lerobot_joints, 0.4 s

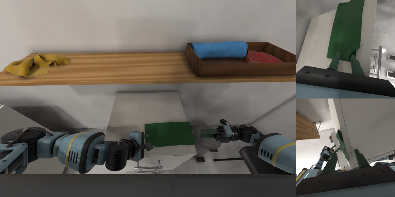R joints 44 61 -50 77 -28 70 -30, 408 -312 764, 9 97 -24, 0 -24 -97, 55. L joints 77 34 -98 129 9 -65 9, 366 4 789, 49 -49 -73, -83 0 -55, 33. Torso joints 419. Base. Head 0 49. Camera 186 0 1323, 66 0 -75, 0 -100 0
{"right_j1.pos": 43.6, "right_j2.pos": 61.1, "right_j3.pos": -49.6, "right_j4.pos": 76.5, "right_j5.pos": -28.1, "right_j6.pos": 69.7, "right_j7.pos": -30.4, "right_grip.pos": 50, "left_j1.pos": 77.4, "left_j2.pos": 33.7, "left_j3.pos": -98.2, "left_j4.pos": 129.3, "left_j5.pos": 9.4, "left_j6.pos": -64.7, "left_j7.pos": 8.8, "left_grip.pos": 30, "t1.pos": 418.8, "forward.pos": 0.0, "left.pos": 0.0, "turn_left.pos": 0.0, "pan.pos": 0.1, "tilt.pos": 48.8}

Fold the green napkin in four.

{"right_j1.pos": 43.6, "right_j2.pos": 61.2, "right_j3.pos": -49.6, "right_j4.pos": 76.6, "right_j5.pos": -28.1, "right_j6.pos": 69.6, "right_j7.pos": -30.4, "right_grip.pos": 50, "left_j1.pos": 83.1, "left_j2.pos": 43.4, "left_j3.pos": -97.2, "left_j4.pos": 133.5, "left_j5.pos": 22.4, "left_j6.pos": -55.4, "left_j7.pos": 6.1, "left_grip.pos": 30, "t1.pos": 418.7, "forward.pos": -0.2, "left.pos": 0.1, "turn_left.pos": 0.0, "pan.pos": 0.1, "tilt.pos": 48.7}
